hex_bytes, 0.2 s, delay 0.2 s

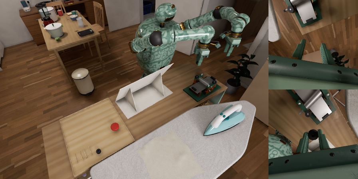R 397 634 843, -1 100 0, 5 0 -100, 26. L 608 613 911, 0 100 -1, 8 1 100, 42. Base. Camera 889, -5 72 69, 100 6 0

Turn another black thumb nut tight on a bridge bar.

98777C98E8097E9638FCB70D94D7017FE8046DF9E7800800800
